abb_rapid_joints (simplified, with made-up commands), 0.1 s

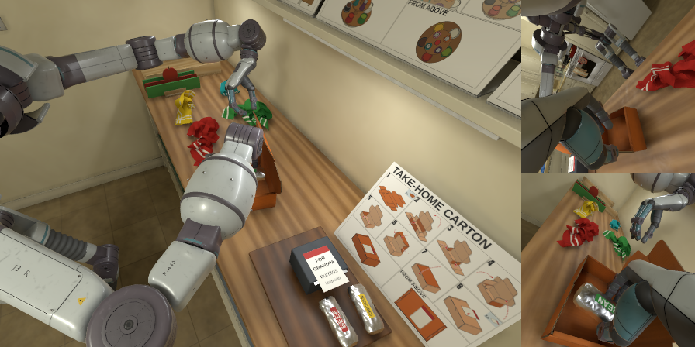R joints 100 39 -75 103 83 -60 -22, 729 -14 999, 17 -4 -99, 20 98 -1, 44, tips 21 25 153, 30 89 154, 5 89 154. L joints 103 45 -66 76 120 -100 -128, 771 239 1087, 28 -40 -87, 89 44 9, 32, tips 21 -32 153, 30 -84 154, 6 -85 155. Torso joints 462. Base. Camera 594 -669 1659, 18 69 -70, 97 -23 2
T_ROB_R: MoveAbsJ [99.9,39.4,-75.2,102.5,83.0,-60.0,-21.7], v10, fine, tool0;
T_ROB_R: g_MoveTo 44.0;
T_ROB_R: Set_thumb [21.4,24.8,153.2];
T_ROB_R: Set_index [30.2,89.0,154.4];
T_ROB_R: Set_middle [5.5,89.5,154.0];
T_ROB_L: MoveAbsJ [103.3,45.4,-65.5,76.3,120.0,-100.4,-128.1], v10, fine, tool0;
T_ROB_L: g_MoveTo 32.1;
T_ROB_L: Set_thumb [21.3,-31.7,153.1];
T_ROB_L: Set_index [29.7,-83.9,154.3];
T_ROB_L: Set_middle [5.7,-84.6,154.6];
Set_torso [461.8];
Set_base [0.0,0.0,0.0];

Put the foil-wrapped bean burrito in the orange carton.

T_ROB_R: MoveAbsJ [100.6,33.4,-75.6,98.4,85.6,-60.3,-27.0], v400, fine, tool0;
T_ROB_R: g_MoveTo 29.5;
T_ROB_R: Set_thumb [22.5,35.7,150.8];
T_ROB_R: Set_index [30.0,82.1,153.2];
T_ROB_R: Set_middle [5.6,85.6,153.2];
T_ROB_L: MoveAbsJ [103.4,45.5,-65.4,76.4,120.0,-100.4,-128.0], v10, fine, tool0;
T_ROB_L: g_MoveTo 32.2;
T_ROB_L: Set_thumb [21.1,-32.2,153.3];
T_ROB_L: Set_middle [5.7,-85.0,154.4];
Set_torso [460.7];
Set_base [0.0,0.2,0.0];
